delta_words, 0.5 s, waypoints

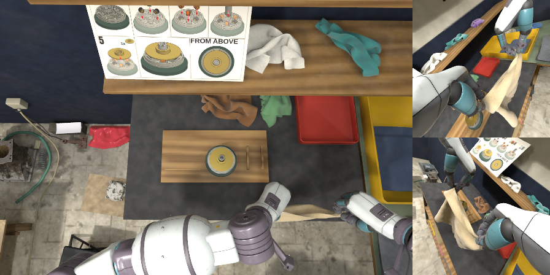R 398 858 3, -1 100 -6, -52 5 85, 0, tips 25 55 153, 30 75 154, 6 62 154. L 178 861 28, 0 100 -6, -56 -5 -83, 0, tips 18 -49 153, 31 -63 155, 6 -59 153. Base. Camera 1209, 0 97 26, 100 0 0

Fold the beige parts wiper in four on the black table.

R right 92 down 4 near 31 tipnear 4 ccw 3t498514494i500493498m501495497 L right 90 down 17 near 45 tipnear 5t505481493i498515494m500502499 B500500500
